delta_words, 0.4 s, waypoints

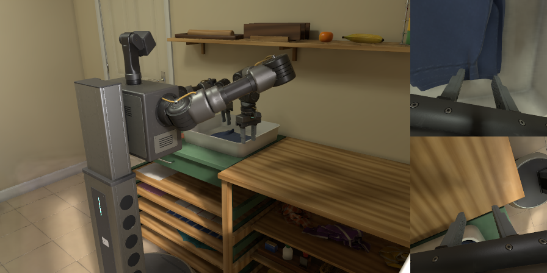R 176 562 1509, 0 100 0, -82 0 -57, 48. L 100 609 1944, 9 99 7, -41 -3 91, 50. Base. Camera 704, -1 34 94, 100 4 0

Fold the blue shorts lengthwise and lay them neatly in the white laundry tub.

R right 0 L right 21 down 3 near 8 ccw 13 tipright 1 B500500500
